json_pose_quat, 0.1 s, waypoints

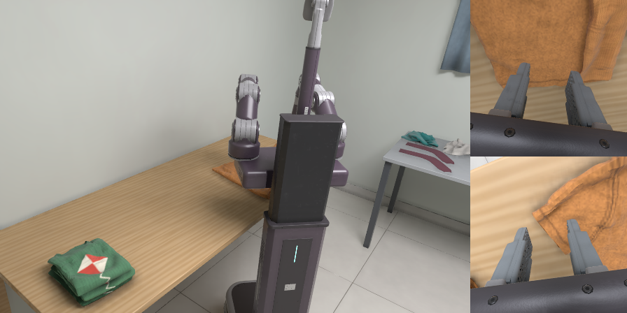R 428 -169 78, -3 -3 -100, -58 81 0, 43. L 517 106 123, 8 3 -100, -29 96 0, 43. Base. Camera -1306 505 920, 89 -18 -41, -17 -98 7
{"right": {"position": [0.428, -0.169, 0.078], "rotation": [0.020, 0.304, -0.952, 0.009], "gripper": 0.043}, "left": {"position": [0.517, 0.106, 0.123], "rotation": [0.044, -0.146, 0.988, 0.009], "gripper": 0.043}, "base": [0.000, 0.000, 0.000]}

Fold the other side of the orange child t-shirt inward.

{"right": {"position": [0.427, -0.169, 0.069], "rotation": [0.016, 0.308, -0.951, 0.005]}, "left": {"position": [0.536, 0.101, 0.117], "rotation": [0.049, -0.152, 0.987, 0.008]}, "base": [0.000, 0.000, -0.001]}
